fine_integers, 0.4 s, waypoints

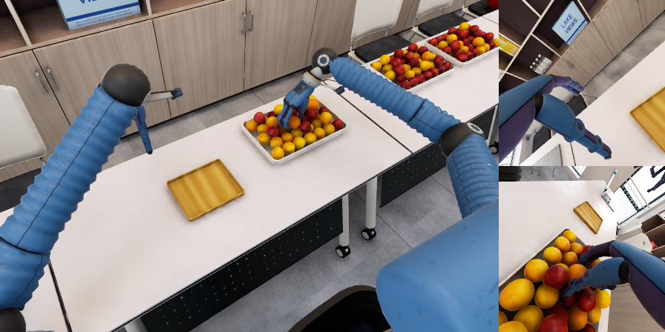R 783 -380 815, 0 0 -100, 0 100 0, 53, tips 16 10 145, 23 77 142, 6 79 142, -9 31 66. L 782 163 1039, 0 0 -100, -100 0 0, 116, tips 15 27 139, 24 -111 142, 6 -111 142, -9 -31 71. Camera 127 282 1659, 52 -37 -77, -55 -84 4
78342,-38038,81515,-2,-31411,19,5305,1552,993,14504,2349,7684,14233,618,7911,14197,-860,3145,6643,78244,16280,103890,22218,-22206,-48,11620,1517,2711,13869,2395,-11084,14220,602,-11085,14209,-909,-3143,7076

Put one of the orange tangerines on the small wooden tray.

78358,-37997,82371,6,-31407,21,3725,1541,2751,14569,2263,6389,13915,617,6520,13899,-863,3331,6068,78236,16307,103891,22224,-22196,-26,11620,1520,2685,13881,2402,-11089,14217,602,-11085,14209,-900,-3135,7118
